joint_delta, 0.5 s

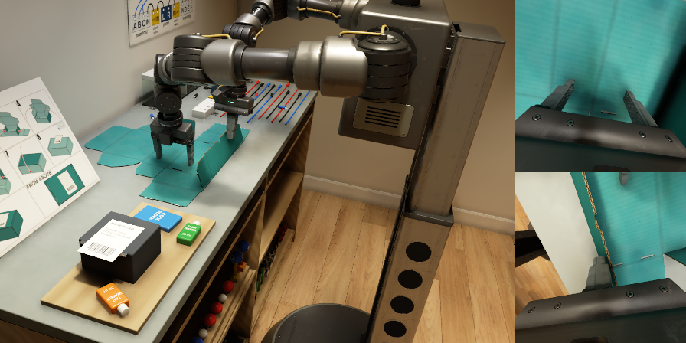R joints 92 18 -111 106 -62 -2 91, 469 -97 69, 0 12 -99, 100 -8 -1, 0. L joints 84 2 -112 60 -57 12 63, 597 26 16, 0 -20 -98, -100 0 0, 90. Torso joints 795. Base. Camera 49 1160 663, 22 -85 -47, -95 -29 8

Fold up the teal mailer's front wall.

R464500485399543515364501 L487491490476510505486501 T499 B500500500
